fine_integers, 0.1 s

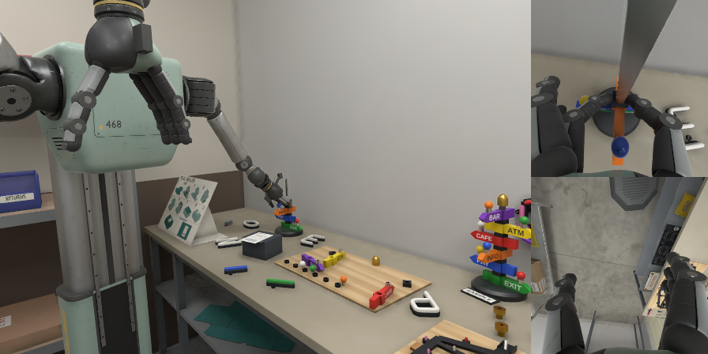R 443 -196 486, 0 0 -100, 0 100 0, 126, tips 0 -75 145, 23 74 147, 0 74 147, -23 74 147. L -54 849 139, 15 73 -67, 98 -20 0, 20, tips 0 21 145, 23 -87 140, 0 -17 146, -23 -87 140. Base. Camera 880 -448 485, -63 77 -13, 78 63 -4
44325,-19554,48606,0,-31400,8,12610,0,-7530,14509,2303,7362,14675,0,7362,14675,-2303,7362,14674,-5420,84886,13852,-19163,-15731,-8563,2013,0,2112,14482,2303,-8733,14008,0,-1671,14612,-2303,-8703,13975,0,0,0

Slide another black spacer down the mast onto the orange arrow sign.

44322,-19528,48606,0,-31408,-1,12610,0,-7528,14510,2303,7360,14675,0,7360,14675,-2303,7360,14675,-5363,84884,13820,-19185,-15739,-8562,2213,0,2212,14481,2303,-8744,13999,0,-1782,14611,-2303,-8804,13974,5,0,-3
